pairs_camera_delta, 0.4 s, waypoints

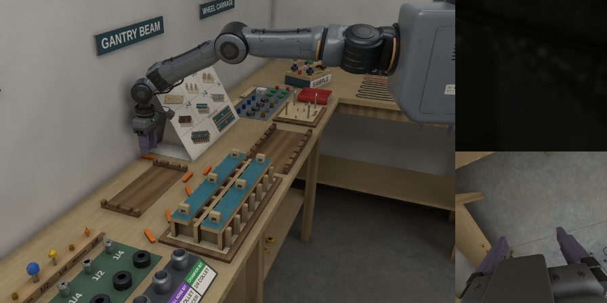R 837 -87 1673, 1 89 46, 85 23 -47, 94. L -273 -12 1438, 1 89 46, 35 -43 83, 46. Base. Camera 1551, -1 -89 -46

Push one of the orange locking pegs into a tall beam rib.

R: position x=+0 y=+0 z=+0 | L: position x=+1 y=+10 z=+3 rotation rx=-0.1 ry=+0.0 rz=+0.1 | base forward=+0 left=+0 turn_left=+0.0
